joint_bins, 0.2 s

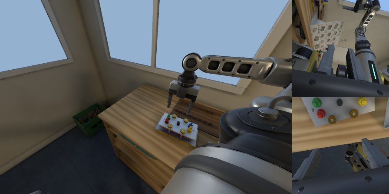R joints 69 107 -66 127 105 -88 95, 255 -395 1014, -4 14 -99, -96 -29 0, 80. L joints 101 52 -146 108 -160 -65 127, 302 102 1001, -32 -95 0, -1 0 100, 25. Torso joints 436. Base. Camera 105 -58 1325, 60 -54 -59, -67 -75 0

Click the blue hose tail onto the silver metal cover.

done
